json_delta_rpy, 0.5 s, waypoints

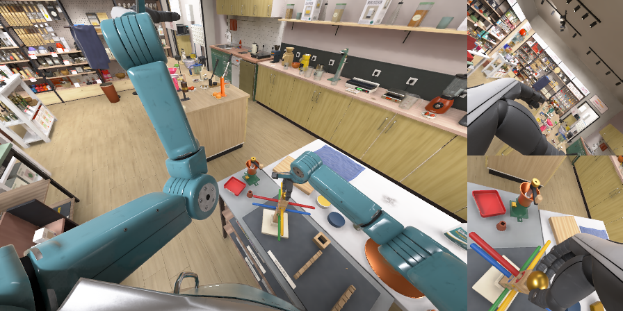R 471 -162 291, -31 -1 -95, 94 -10 -31, 25, tips 15 26 124, 23 67 125, 5 65 125. L 568 267 835, 99 -15 5, -15 -99 0, 96, tips 15 12 123, 21 -106 124, 4 -106 125. Base. Camera 92 10 852, 72 9 -69, 13 -99 0

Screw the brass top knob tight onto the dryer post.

{"right": {"position": {"x": 0.0, "y": -1.5, "z": -1.1}, "rotation": {"roll": -0.7, "pitch": -0.4, "yaw": -23.8}, "grip": 0.27, "thumb": {"thumb_x": 0.0, "thumb_y": -0.9, "thumb_z": -0.1}, "index": {"index_x": 0.0, "index_y": 1.3, "index_z": 0.0}, "middle": {"middle_x": 0.0, "middle_y": 1.2, "middle_z": 0.0}}, "left": {"position": {"x": 0.5, "y": 0.1, "z": -0.1}, "thumb": {"thumb_x": 0.0, "thumb_y": -0.1, "thumb_z": 0.0}}, "base": {"forward": 0.1, "left": 0.1, "turn_left": 0.0}}
